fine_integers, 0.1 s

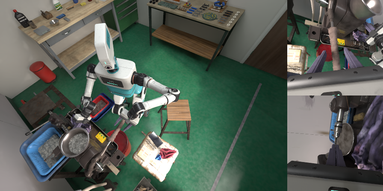R 623 -135 226, 84 -34 -42, -40 14 -91, 2. L 474 213 266, 38 -52 -77, -15 -85 50, 68. Base. Camera 673 532 1175, -47 -22 -85, -32 95 -7
62297,-13490,22615,-12705,18493,-11984,163,47423,21287,26623,25341,-594,5615,6808,0,0,0

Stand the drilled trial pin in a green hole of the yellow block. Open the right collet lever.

61054,-12818,22913,-13554,18050,-12282,23,46393,22577,29421,25305,-702,5600,8018,-11,-1,-3
